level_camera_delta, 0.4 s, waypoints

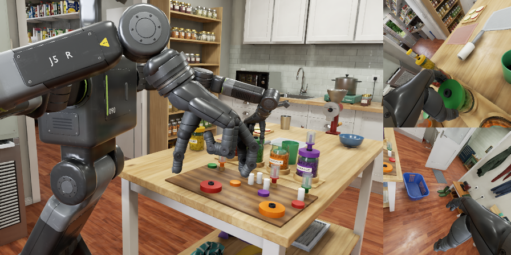R 35 165 470, 0 100 0, 100 0 1, 91, tips 15 -6 124, 24 100 125, 6 100 125, -10 41 66, -21 39 60. L 301 348 1384, 1 100 0, 42 0 -91, 72, tips 15 -4 124, 24 -92 125, 5 -91 125, -10 -40 58, -21 -40 53. Base. Camera 480, 1 21 98, 100 -3 0

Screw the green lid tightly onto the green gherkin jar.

R500499502500500500501t500500500i500500500m500500500r500500500l500500500 L498511502500584500485t504449487i498527498m500526495r499498498l500499499 B500500500
